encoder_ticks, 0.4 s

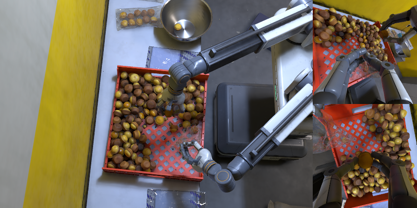R joints -32 98 226 12 -82 46, 619 249 219, 11 32 -94, 97 -24 3, 29, tips 0 -23 146, 12 22 147, -12 24 147. L joints 46 89 98 56 -93 36, 549 389 220, 56 -62 -55, -36 -78 52, 0, tips 0 3 146, 12 -4 148, -12 -4 148. Torso joints 602. Camera 661 725 1664, 1 -33 -94, -100 -5 1
1682,3162,226,2187,1110,2566,29,0,-23,146,12,22,147,-12,24,147,2567,3065,98,2690,992,2454,0,0,3,146,12,-4,148,-12,-4,148,602

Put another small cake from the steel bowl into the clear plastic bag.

1653,3232,236,2197,1003,2446,28,0,-23,145,12,22,147,-12,23,147,2567,3065,98,2690,992,2454,0,0,-7,141,12,6,143,-12,6,143,601
